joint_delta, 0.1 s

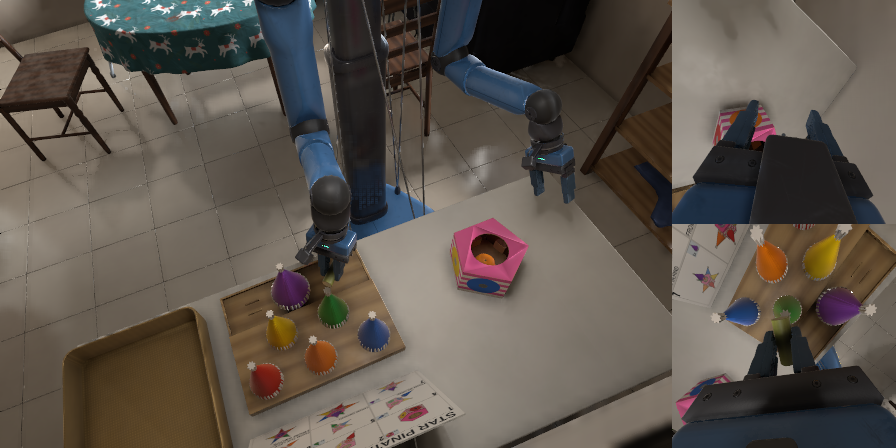R joints 8 1 117 -8 -107 -146, 458 -296 223, 17 -16 -97, -70 -71 -1, 23. L joints 10 -13 120 0 -77 97, 456 281 186, 49 9 -86, 82 27 50, 70. Torso joints 779. Base. Camera 900 -361 1094, -53 11 -84, 35 93 -10

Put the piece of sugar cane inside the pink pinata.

R409507504509488481496 L501500500501500499500 B500500500
